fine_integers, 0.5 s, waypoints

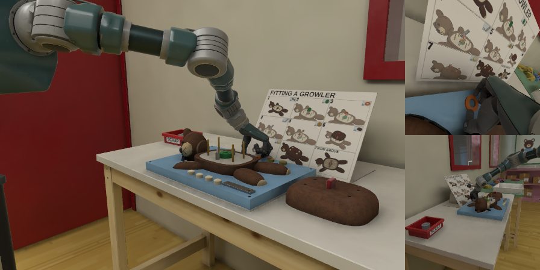R 614 -422 -1, -1 -1 -100, 56 -83 0, 20, tips 17 22 107, 17 70 108, 6 44 74, -10 40 66, -22 39 60. Base. Camera -390 -808 308, 84 51 -20, 51 -86 -2
61360,-42229,-149,30010,9096,-202,2010,1656,2172,10680,1683,6986,10829,640,4378,7393,-1019,4031,6620,-2171,3934,5961,0,0,0

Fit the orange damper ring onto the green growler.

61394,-42155,1289,30013,9099,-214,1489,1664,2443,10525,1791,6470,10652,640,4378,7093,-1017,4031,6204,-2055,3934,5642,23,7,-2
